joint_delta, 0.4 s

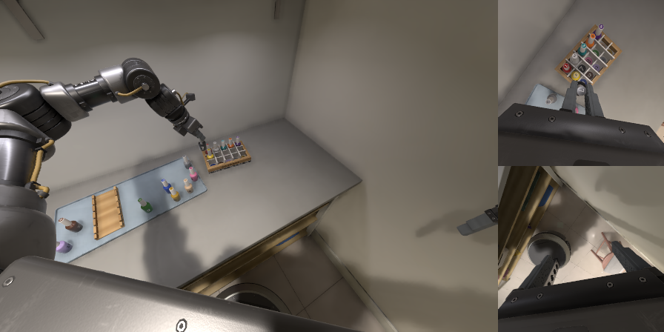R joints -15 116 12 120 -73 19 129, 364 -519 228, 0 0 -100, 0 -100 0, 110. L joints 96 47 -90 94 -69 -4 -72, 635 307 190, 38 -21 -90, -47 -88 0, 15. Torso joints 720. Base. Head 10 48. Camera 128 13 615, 66 12 -74, 17 -98 0

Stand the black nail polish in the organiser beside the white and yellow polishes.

R504500500502498502501500 L487406478371535499475485 T499 B500500500 E500500
